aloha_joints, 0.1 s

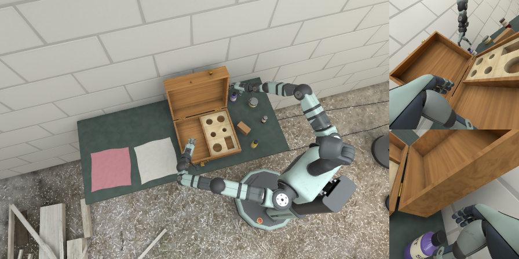R joints 113 18 16 71 -4 1 -32, 701 -213 966, 21 6 -98, 94 25 22, 67, tips 13 0 105, 18 79 106, 3 79 105, -10 79 102. L joints 96 32 0 41 -70 -27 -42, 618 279 974, 20 -35 -92, -47 79 -40, 81, tips 13 10 103, 18 -89 104, 3 -89 105, -11 -90 102. Torso joints 786. Base. Camera 276 567 2484, 26 -24 -94, -70 -71 -1
[1.679, 0.566, 0.009, 0.724, -1.225, -0.471, -0.726, 1.00, 0.013, 0.010, 0.103, 0.018, -0.089, 0.104, 0.003, -0.089, 0.105, -0.011, -0.090, 0.102, 1.966, 0.313, 0.271, 1.234, -0.077, 0.020, -0.562, 0.83, 0.013, 0.000, 0.105, 0.018, 0.079, 0.106, 0.003, 0.079, 0.105, -0.010, 0.079, 0.102, 0.786, 0.000, 0.000, 0.000]

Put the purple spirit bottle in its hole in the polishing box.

[1.678, 0.566, 0.010, 0.723, -1.225, -0.472, -0.725, 1.00, 0.013, 0.010, 0.103, 0.018, -0.089, 0.104, 0.003, -0.089, 0.105, -0.011, -0.090, 0.102, 1.892, 0.310, 0.269, 1.204, -0.106, 0.059, -0.572, 0.73, 0.013, 0.004, 0.105, 0.018, 0.076, 0.106, 0.003, 0.074, 0.105, -0.010, 0.074, 0.102, 0.785, 0.000, 0.000, 0.000]
